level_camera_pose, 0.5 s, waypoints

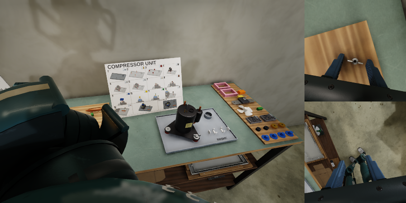R 470 276 -105, -1 100 -1, 12 -1 -99, 48. L -634 526 483, -32 94 11, 32 0 95, 52. Base. Head 48 41. Camera 555, 0 66 75, 100 0 0
R618569224499600499512499401048 L342632371468594511532500595052 B500500500 E500500

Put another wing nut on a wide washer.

L341632370468594511532500595000
